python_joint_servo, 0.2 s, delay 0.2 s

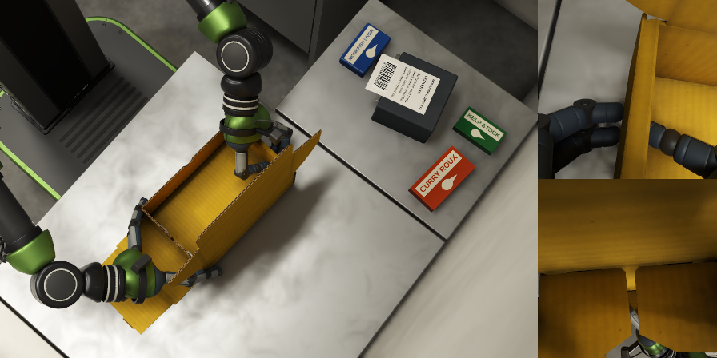R joints 14 5 63 74 -53 148, 517 -129 808, 0 83 -56, -100 1 0, 126, tips 0 -86 138, 12 87 139, -12 90 136. L joints -10 -2 79 49 -48 64, 548 84 791, 56 -1 -83, 2 -100 2, 8, tips 0 14 127, 12 -11 130, -12 -12 130. Torso joints 721. Base. Camera 764 -189 2030, -16 19 -97, 76 65 1
right.servo_j([0.247, 0.094, 1.102, 1.285, -0.933, 2.583])
right.gripper.move(0.126)
right.move_thumb(0.000, -0.086, 0.138)
right.move_index(0.012, 0.087, 0.139)
right.move_middle(-0.012, 0.090, 0.136)
left.servo_j([-0.183, -0.040, 1.387, 0.860, -0.832, 1.125])
left.gripper.move(0.008)
left.move_thumb(0.000, 0.014, 0.127)
left.move_index(0.012, -0.011, 0.130)
left.move_middle(-0.012, -0.012, 0.130)
torso.move(0.721)
base.move(0.000, 0.000, 0.000)

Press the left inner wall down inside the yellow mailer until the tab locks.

right.servo_j([0.248, 0.093, 1.104, 1.287, -0.936, 2.578])
right.move_thumb(0.000, -0.091, 0.135)
right.move_index(0.012, 0.091, 0.135)
right.move_middle(-0.012, 0.096, 0.133)
left.servo_j([-0.200, -0.060, 1.407, 0.850, -0.793, 1.092])
left.gripper.move(0.014)
left.move_thumb(0.000, 0.015, 0.128)
left.move_index(0.012, -0.016, 0.130)
left.move_middle(-0.012, -0.015, 0.130)
